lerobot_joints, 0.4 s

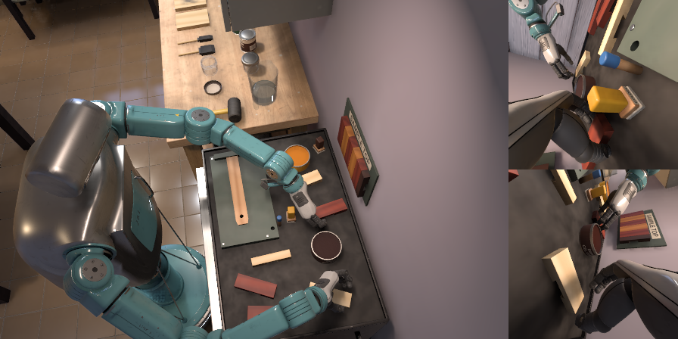R joints 58 40 -32 75 63 -58 -64, 671 -341 1009, 54 -28 -79, 45 89 0, 52, tips 15 14 124, 21 80 125, 4 80 125. L joints 83 -2 -81 45 75 -41 -45, 665 -70 979, 49 8 -87, -16 99 -1, 51, tips 15 -14 124, 21 -80 125, 4 -80 125. Torso joints 335. Base. Camera 465 -576 2126, 2 52 -85, 98 -16 -7
{"right_j1.pos": 57.5, "right_j2.pos": 40.4, "right_j3.pos": -32.0, "right_j4.pos": 74.5, "right_j5.pos": 62.5, "right_j6.pos": -58.1, "right_j7.pos": -64.2, "right_grip.pos": 54, "right_thumb_x.pos": 14.8, "right_thumb_y.pos": 13.6, "right_thumb_z.pos": 124.1, "right_index_x.pos": 21.1, "right_index_y.pos": 80.0, "right_index_z.pos": 125.2, "right_middle_x.pos": 4.2, "right_middle_y.pos": 80.5, "right_middle_z.pos": 124.9, "left_j1.pos": 83.4, "left_j2.pos": -2.0, "left_j3.pos": -80.5, "left_j4.pos": 44.9, "left_j5.pos": 75.5, "left_j6.pos": -41.4, "left_j7.pos": -45.4, "left_grip.pos": 54, "left_thumb_x.pos": 14.9, "left_thumb_y.pos": -13.8, "left_thumb_z.pos": 124.2, "left_index_x.pos": 21.1, "left_index_y.pos": -80.3, "left_index_z.pos": 125.2, "left_middle_x.pos": 4.2, "left_middle_y.pos": -80.1, "left_middle_z.pos": 124.8, "t1.pos": 334.7, "forward.pos": 0.0, "left.pos": 0.0, "turn_left.pos": 0.0}

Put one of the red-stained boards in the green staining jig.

{"right_j1.pos": 57.6, "right_j2.pos": 40.3, "right_j3.pos": -32.0, "right_j4.pos": 74.5, "right_j5.pos": 62.5, "right_j6.pos": -58.2, "right_j7.pos": -64.3, "right_grip.pos": 54, "right_thumb_x.pos": 14.7, "right_thumb_y.pos": 13.5, "right_thumb_z.pos": 124.2, "right_index_x.pos": 21.0, "right_index_y.pos": 80.3, "right_index_z.pos": 125.2, "right_middle_x.pos": 4.2, "right_middle_y.pos": 80.7, "right_middle_z.pos": 124.9, "left_j1.pos": 83.9, "left_j2.pos": -2.2, "left_j3.pos": -81.9, "left_j4.pos": 44.0, "left_j5.pos": 77.8, "left_j6.pos": -41.0, "left_j7.pos": -46.5, "left_grip.pos": 54, "left_thumb_x.pos": 14.8, "left_thumb_y.pos": -13.5, "left_thumb_z.pos": 124.2, "left_index_x.pos": 21.0, "left_index_y.pos": -80.5, "left_index_z.pos": 125.2, "left_middle_x.pos": 4.2, "left_middle_y.pos": -80.3, "left_middle_z.pos": 124.9, "t1.pos": 334.3, "forward.pos": -0.1, "left.pos": -0.3, "turn_left.pos": 0.0}
